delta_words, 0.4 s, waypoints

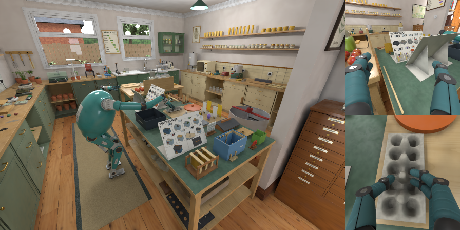R -8 734 1776, 48 78 39, 62 0 -78, 33, tips 0 -25 145, 12 24 147, -12 25 146. L -809 552 2103, 99 7 9, 8 6 -99, 126, tips 0 75 145, 12 -74 147, -12 -74 147. Base. Camera 792, 0 43 90, 100 1 0

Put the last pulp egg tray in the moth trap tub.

R right 0 close 14t500508500i500492500m500494500
